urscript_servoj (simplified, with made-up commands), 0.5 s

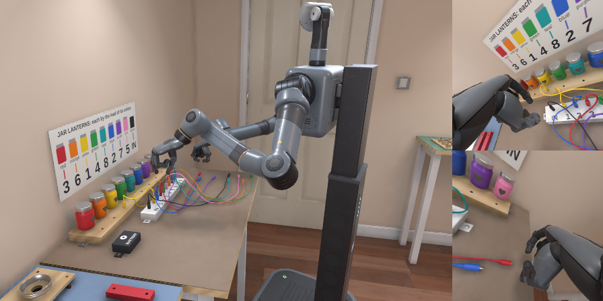R joints 37 21 -62 89 7 -75 74, 580 13 60, 0 0 -100, 100 -6 0, 6, tips 18 31 107, 25 62 109, 6 44 75, -13 40 66. L joints -18 47 3 130 8 -83 64, 448 451 188, 8 8 -99, -71 -69 -11, 9, tips 24 -25 124, 25 -66 125, 6 -35 75, -12 -33 68. Torso joints 726. Base. Camera -283 1255 617, 48 -82 -31, -86 -50 1
right: servoj([0.6470, 0.3590, -1.0862, 1.5482, 0.1158, -1.3080, 1.2956])
right: rq_move(240)
right: set_thumb([0.018, 0.031, 0.107])
right: set_index([0.025, 0.062, 0.109])
right: set_middle([0.006, 0.044, 0.075])
right: set_ring([-0.013, 0.040, 0.066])
left: servoj([-0.3146, 0.8125, 0.0529, 2.2714, 0.1430, -1.4512, 1.1127])
left: rq_move(231)
left: set_thumb([0.024, -0.025, 0.124])
left: set_index([0.025, -0.066, 0.125])
left: set_middle([0.006, -0.035, 0.075])
left: set_ring([-0.012, -0.033, 0.068])
set_torso([0.726])
set_base([0.000, 0.000, 0.0000])

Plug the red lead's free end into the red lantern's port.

right: servoj([0.6385, 0.2878, -1.1328, 1.4020, 0.0690, -1.2130, 1.3325])
right: set_thumb([0.017, 0.030, 0.107])
right: set_index([0.025, 0.062, 0.108])
left: servoj([-0.3148, 0.8126, 0.0527, 2.2725, 0.1424, -1.4519, 1.1131])
left: set_index([0.025, -0.066, 0.124])
left: set_ring([-0.013, -0.033, 0.068])
set_base([0.000, 0.000, -0.0001])
